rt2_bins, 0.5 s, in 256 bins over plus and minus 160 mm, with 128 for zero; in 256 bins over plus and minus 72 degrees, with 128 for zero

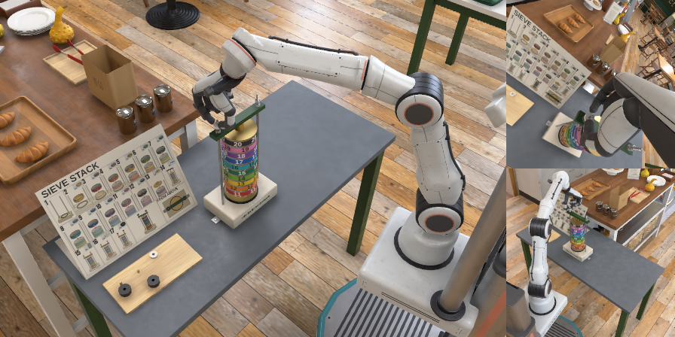R 660 164 381, -16 0 -99, 97 -19 -15, 8, tips 24 46 155, 25 87 156, 9 63 94, -14 60 84, -30 58 76. Base. Camera 7 1006 1303, 38 -59 -72, -84 -54 0

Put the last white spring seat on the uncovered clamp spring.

0 135 148 136 129 128 130 222 128 123 128 127 132 128 128 127 136 128 126 133 129 126 132 128 128 128
